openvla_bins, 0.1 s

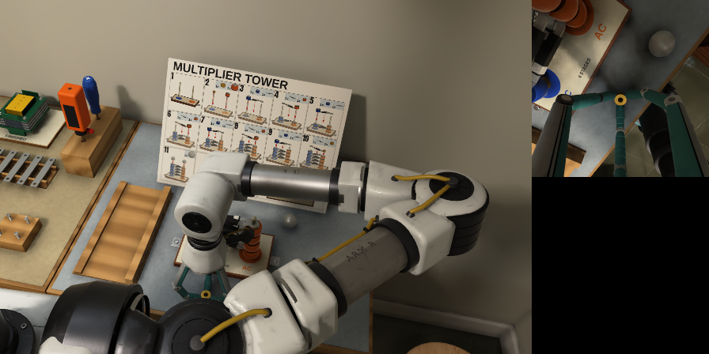R -122 238 932, -9 67 74, -12 73 -67, 17, tips 0 -14 200, 13 8 200, -13 8 200. Base. Camera 870, 9 -67 -74

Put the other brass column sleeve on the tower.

129 123 124 128 128 128 1 128 131 127 125 126 127 132 126 127 128 128 128
